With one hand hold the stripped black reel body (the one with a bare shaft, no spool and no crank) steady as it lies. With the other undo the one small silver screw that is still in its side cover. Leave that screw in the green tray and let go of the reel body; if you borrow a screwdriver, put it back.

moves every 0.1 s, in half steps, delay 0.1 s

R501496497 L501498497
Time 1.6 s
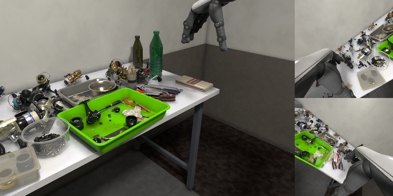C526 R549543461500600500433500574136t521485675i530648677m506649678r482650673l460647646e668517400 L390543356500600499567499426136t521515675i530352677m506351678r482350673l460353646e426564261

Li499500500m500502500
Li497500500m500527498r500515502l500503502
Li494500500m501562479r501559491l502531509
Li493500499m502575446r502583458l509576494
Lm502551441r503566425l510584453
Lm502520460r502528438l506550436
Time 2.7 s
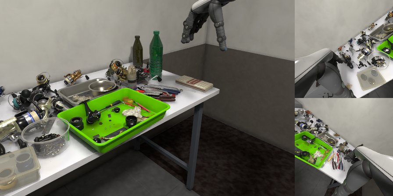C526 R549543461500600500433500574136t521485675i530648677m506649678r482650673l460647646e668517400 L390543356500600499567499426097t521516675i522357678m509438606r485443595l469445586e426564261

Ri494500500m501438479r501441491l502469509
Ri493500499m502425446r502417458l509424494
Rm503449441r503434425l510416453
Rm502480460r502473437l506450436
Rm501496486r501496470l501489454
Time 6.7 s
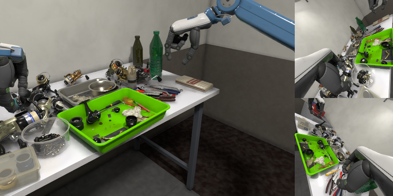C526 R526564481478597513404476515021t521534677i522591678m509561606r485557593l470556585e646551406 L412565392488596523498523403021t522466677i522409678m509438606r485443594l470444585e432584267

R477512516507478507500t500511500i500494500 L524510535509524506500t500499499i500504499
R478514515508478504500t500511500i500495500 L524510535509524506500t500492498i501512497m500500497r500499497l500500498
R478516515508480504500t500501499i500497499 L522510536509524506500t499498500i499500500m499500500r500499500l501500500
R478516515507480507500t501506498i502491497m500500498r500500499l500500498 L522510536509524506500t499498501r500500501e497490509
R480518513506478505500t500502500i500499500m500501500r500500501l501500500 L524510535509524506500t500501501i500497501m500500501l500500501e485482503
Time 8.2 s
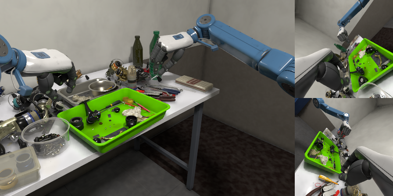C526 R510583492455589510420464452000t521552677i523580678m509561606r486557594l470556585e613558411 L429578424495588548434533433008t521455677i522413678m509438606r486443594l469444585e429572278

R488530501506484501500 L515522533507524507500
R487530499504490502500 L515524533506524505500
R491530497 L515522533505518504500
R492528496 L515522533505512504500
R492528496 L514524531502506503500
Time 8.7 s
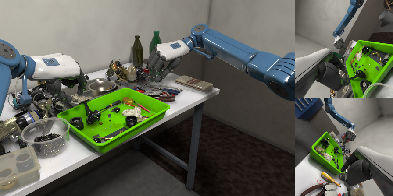C526 R507592492451587507426463443000t521552677i523580678m509561606r486557594l470556585e606559411 L434585434501585553420532449008t521455677i522413678m509438606r486443594l469444585e434568288

R492530496 L514526531
R493530493 L511528531
R493530493 L510530529
R494532492 L507530529
R494530492 L508530526
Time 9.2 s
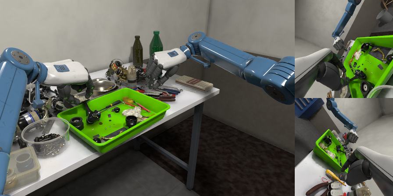C526 R505601492451587508426464443000t521552677i523580678m509561606r486557594l470556585e603562410 L437593443501585553419532451008t521455677i522413678m509438606r486443594l469444585e441566296

R496524493502500499500 L506528523
R496518493 L504522517
R497514492 L502516511
R498508494 L501510504e505480518
R499502496 L500504500e499482513
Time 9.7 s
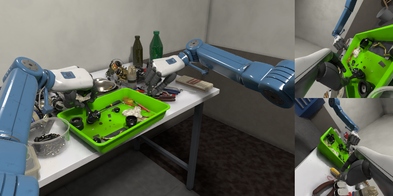C526 R504608491452587508426464443000t521552677i523580678m509561606r486557594l470556585e602564409 L438601449501585553419532451008t521455677i522413678m509438606r486443594l469444585e444563301

hold
hold
hold
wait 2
R501494494
R500492493 L501494494
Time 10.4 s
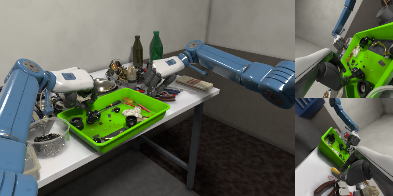C526 R504608491452587508426464443000t521552677i523580678m509561606r486557594l470556585e602564409 L438601449501584554419532451008t521455677i522413678m509438606r486443594l469444585e443563301

hold
L501494494
hold
hold
L499500498
R499498496 L498504501
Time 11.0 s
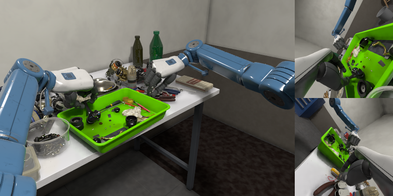C526 R504608491452587508426464443000t521552677i523580678m509561606r486557594l470556585e602564409 L438601449501584554419532451008t521455677i522413678m509438606r486443594l469444585e443563300

R497500495 L496510505500502500500
R496504493 L497514507e512470528
R497504495 L498516508e511470527
R497504495 L498514508e514470527
R499502496 L499512506e515472526
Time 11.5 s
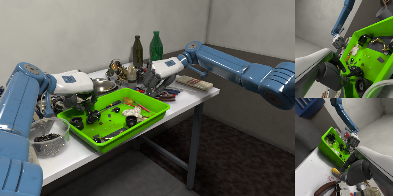C526 R503609490452587508426464443000t521552677i523580678m509561606r486557594l470556585e602565409 L437605452501585553418532452008t521455677i522413678m509438606r486443594l469444585e444560303

R499502496 L499508503e512474525
R501500497500500500500 L500506500e512478521
R499498496 L500504500e512476521
hold
hold
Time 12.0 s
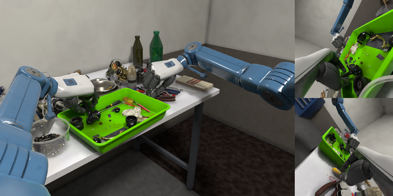C526 R502610490452587508426464443000t521552677i523580678m509561606r486557594l470556585e601565408 L437608454501585553419532452008t521455677i522413678m509438606r486443594l469444585e446556306

hold
hold
R504498492
R508498487 Lt500496500i500503500
R508500490 Lt500495500
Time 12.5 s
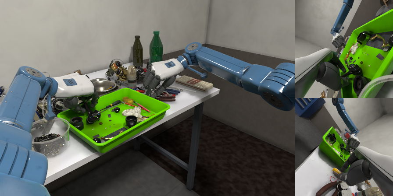C526 R503611489452587508426464443000t521552677i523580678m509561606r486557594l470556585e603566408 L437608454501585553419532452007t521454677i522413678m509438605r486443594l469444585e445556306

R503500493 Lt500495500i500504500
Lt500496500i500504500
R499500496 Lt500496500i500504500
R501498497 Lt500496500i501504500
Lt500496499i500504499
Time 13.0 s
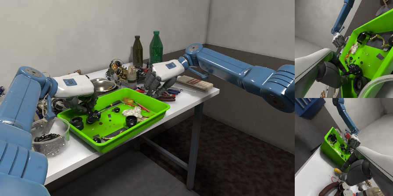C526 R503612489452587508426464443000t521552677i523580678m509561606r486557594l470556585e603566408 L437608454501585553419532452000t521449677i523418678m509438605r486443594l469444585e445556306

Lt501487495i502512495m500500496r500499496l501500497
Lt502479492i503520492m500501495r500500496l501499496
Lt503477491i504522491m500500495r500500496
Lt502477491i504522491m500500495r500500496l501499496
R499496496500498500500 Lt502476491i504523491m500500496r500499496
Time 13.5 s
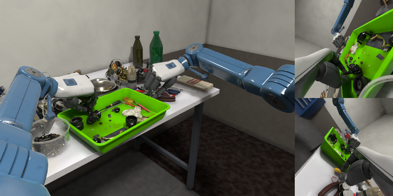C526 R504611489452587508426464443000t521552677i523580678m509561606r486557594l470556585e603566408 L437608454501584553418532452000t522446676i523420677m509438599r486443589l470443580e445556306

R497498495498492501500 Lm500500496r500499496l501499497
R494500495498486501500 Li504524490m500500496r500499496l500499497
R495502496498484501500 Lt503475491m500500496r500499496l500499497
R498502497498486501500 Lm500500496r500499496l500499497
R498502494500492500500 Lm500499496l500499497
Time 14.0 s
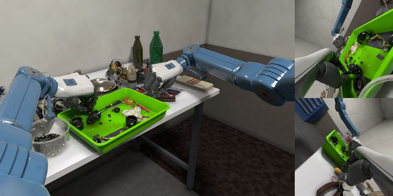C526 R502612488449586501434461436000t521552677i523581679m509561606r486557594l470556585e593560410 L437608454501584553419532452000t522446676i523420677m509438593r486441582l469441575e445556306

Lr499498498
Lm500498498r499498498
R502496496
hold
Ri499499499
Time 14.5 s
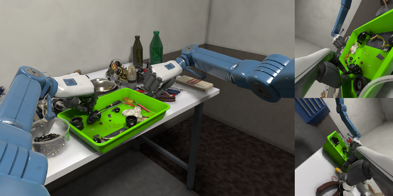C526 R502613488450586500434462435000t521552677i523582679m509561606r486557594l470556585e592559411 L437608454501585553418532452000t522446676i523419677m509436589r485440580l469441573e445556306

hold
R501498494i500499499
hold
hold
R503498493
R509498489500498500500
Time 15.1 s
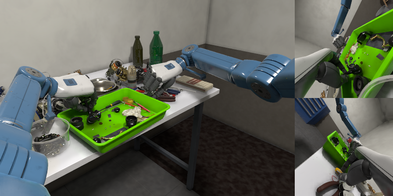C526 R502613488450587500434462435000t521552677i523581678m509561606r486557594l470556585e592559411 L437608454501584553418532452000t522446676i523419677m509435589r485440580l469441573e445556306

R516498484i500498500
R526498478500496500500
R534498472500494500500
R539498471t502499500m500501500
R539498471498496501500t502499499
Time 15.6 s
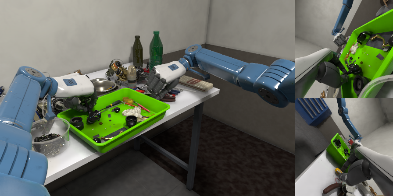C526 R507613485450587499436463433000t520553677i523581678m509561606r486557594l470556585e599564409 L437608454501584553418532452000t522446676i523419677m509435589r485440580l469441573e445556306

R540498473498494501500
R540498473498494501500
R540498473498494501500t501499500
R540498473498494501500t500504499i501495498m500500498r500500498l500500499
R539498476500494500500t500505499i501494498m500500496r500500496l500500497
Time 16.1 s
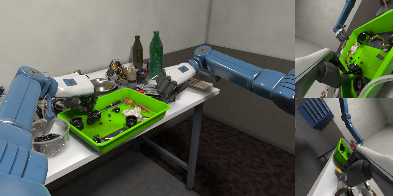C526 R518613478450587497439463430000t522551676i523581678m509562606r486557594l470556585e612569406 L437608454501584553418532452000t522446676i523419677m509435589r485440580l469441573e445556306

R539498476499494498500m500500495r500500496l500500496
R540498477497494499500m500500495r500501496l500501497
R540500477498494501500l500501497
R534500479r500501498
R529498483499496498500m500499499
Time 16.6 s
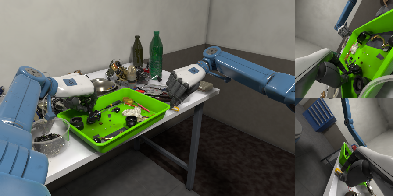C526 R528613472450587495442463427000t521552676i523579678m509563599r486558589l469557580e622572403 L437608454501584553418532452000t522446676i523419677m509435589r485440580l469441573e446556306

R522500485497496499500m500500498r499501499
R515500490r499501499
R508500494500498500500t502504499l501500499
R502498496r500500499
hold
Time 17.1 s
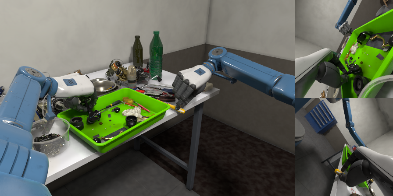C526 R533613469450586494444462426000t521553676i523579678m509563597r486558587l470557578e627573401 L437608454501584553418532452000t522446676i523419677m509435589r485440580l469441573e446556306

hold
R499496498t501502500i500498500
R501492497t499500500i500501500
R501488497t500499500
R501484497
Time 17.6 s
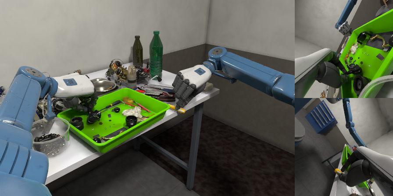C526 R533613469450587493444462426000t520552676i523580678m509563597r486558586l470557578e627573401 L437608454501585553418532452000t522446676i523419677m509435589r485440580l469441573e446556306

R505478494t500499500i499502500
R513470491t500498500i499504500m500500503r500500503l500500502
R528466484i499504501m500499505r500498504l500498504
R541466475t501498501m500498505r500498504l501498504
R547474470i500502501m500500503r500500503l501500502
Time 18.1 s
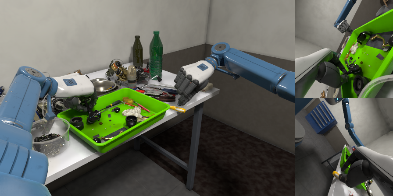C526 R537606467451587494444463426001t520550676i522583678m509562601r486557590l469555581e634572400 L437608454501585553418532452000t522446676i523419677m509435589r485440580l469441573e446556306

R543480471i500501500m500500503r500500503l501500502
R530488477r500501502l500500502
R519494482r500500502l500500502
hold
hold
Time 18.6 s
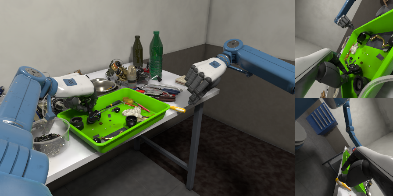C526 R546603462450587494444463426003t521549677i522585678m509561605r486557594l470555584e643572396 L437608453501584553419532452000t522446676i523419677m509435589r485440580l469441573e446556306

hold
R501496497
hold
Rt500493501i500510502m499500506
Rt499474504i498531504m498503528
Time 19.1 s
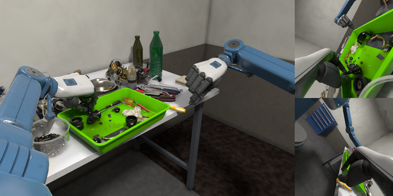C526 R546603462450587493444462426004t521548677i522585678m509561605r486557594l470555585e643572396 L437608454501584553418532452000t522446676i523419677m509435589r485440580l469441573e446556306

Rt500457502i505540503m497531558
Rt500448497i510545497m499576561
Rt501462494i509531495m501571537
Ri506519496m503544509
Ri503508498m502521500
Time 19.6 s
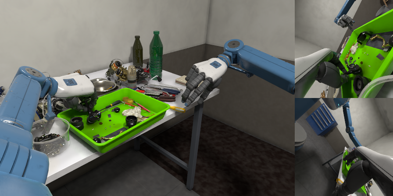C526 R546603462450587493444462426130t521488676i531644678m507635678r486557594l470555585e643572396 L437608454501585553418532452000t522446676i523419677m509435589r485440580l469441573e446556306

Rt500498500
hold
hold
hold
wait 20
R502498496502502503500t500506502i500496501m500499500
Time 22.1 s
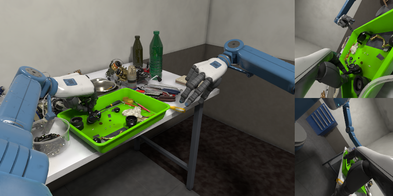C526 R546603462450587493444462426136t521484675i534649677m509649678r486557594l470555585e643572396 L437608454501585553418532452000t522446676i523419677m509435589r485440580l469441573e446556306

R505500494504504509500t500510502i500493501m500495500
R508504490507506514500t500512501i500491501m500492500e525514480
R509508489508508516500t500511500i500491500m500490500e530520473
R509510489510510518500t500509500i500490500m500490500e526526468
R508508490511510519500t500509500i500490500m500490500
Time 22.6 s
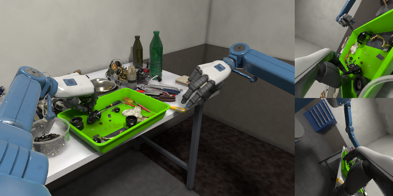C526 R547605461442581501444461427116t522500677i533636678m509639678r486557594l470555585e651576389 L437608453501585553419532452000t522446676i523419677m509435589r485440580l469441573e445556306

R508510490511510519500t500510500i500490500m500490500
R508510490509508520500t500510500i500490500m500489500
R508510490509508520500t500510500i500490500m500489500
R506510491511510519500t500509500i500490500m500489500
R506512491510510518500t500508500i500490500m500490500
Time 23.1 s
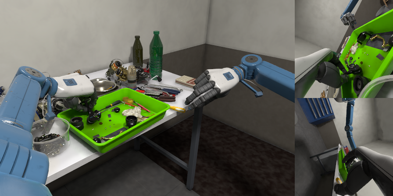C526 R548607459429569514445458428084t522515677i533619678m509621678r486557594l470555585e657585378 L437608454501584553418532452000t522446676i523419677m509435589r485440580l469441573e446556307

R506510491510508518500t500509500i500490500m500490500
R506510491511508519500t500509500i500490500m500490500
R504512492511510519500t500509500i500489500m500489500
R504514492510510518500t500509500i500489500m500489500
R503512493510508518500t500510500i500494500m500490500
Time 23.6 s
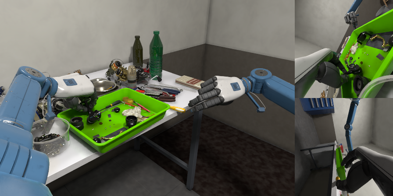C526 R549610458420555525447455428056t522528677i533603678m509606678r486557594l470555585e657593368 L437608453501584553418532452000t522446676i523419677m509435589r485440580l469441573e446556307

R500512493510508518500t500504500i500495500m500495500e485532467
R500514493510510518500t500504500m500496500e484532465
R501512494511510519500t500503499i500497499m500498499
R501512494511510519500t500510498i500495499m500495499r500501497l501501497
R499514496511510517500t500501500i500499500m500499500r500501500l501500500
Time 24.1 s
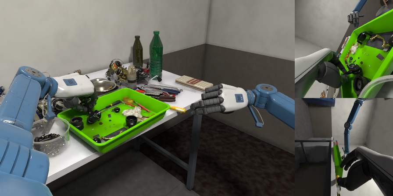C526 R549613458414536537449452428035t522538677i533593678m509595678r486557594l470555585e652604355 L437608453501584553418532452000t522446676i523419677m509435589r485440580l469441573e446556307

R495512496510510518500t500504499i500498499m500498499r500500499l500500499
R493510497511508519500t500497501i500502501m500501501r500500501l500500501
R493510497511508519500i500502501l500500501
R494510499510510518500m500501501r500500501
R493510500510510518500
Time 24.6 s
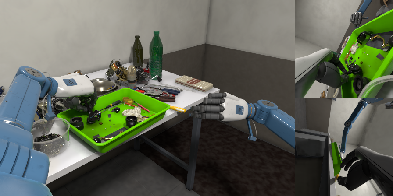C526 R548616458413517547451451428033t522539677i533594678m509594678r486557593l470556584e643613347 L437608453501584553419532452000t522446676i523419677m509435589r485440580l469441573e446556307

R491508501510508515500
R491506501508506512500
R489502502
R489500502501502502500
R492498503e497496509
